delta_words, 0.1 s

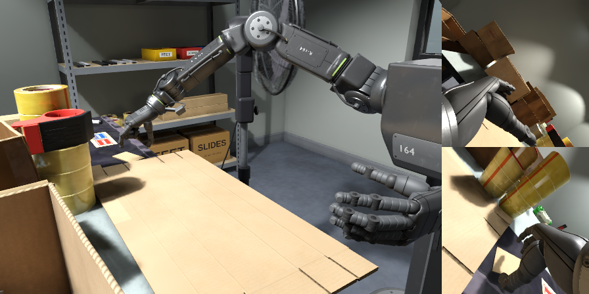R -252 308 923, -23 97 3, -82 -18 -55, 45, tips 13 0 101, 12 79 102, 5 36 63, -8 34 56, -18 33 50. L 153 178 369, -86 -17 49, 50 -4 86, 81, tips 13 10 103, 18 -89 104, 3 -90 105, -11 -90 102, -24 -88 86. Camera 1114, -1 33 95, 100 2 0

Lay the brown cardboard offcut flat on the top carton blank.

R left 4 down 6 away 1 tipnear 1 tipright 4 open 1t500500500i500500500m500500500r500501499l500500500 L right 0 tipaway 0
